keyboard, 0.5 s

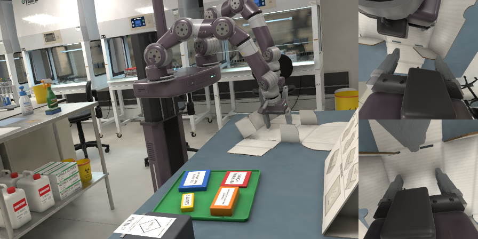R 373 443 1492, 20 94 27, 80 0 -60, 87. L 377 368 1571, -2 100 2, -80 -3 60, 94. Base. Camera 461, -3 23 97, 99 14 0

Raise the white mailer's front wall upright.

L> d9 r1 s5 k1 l1 x1
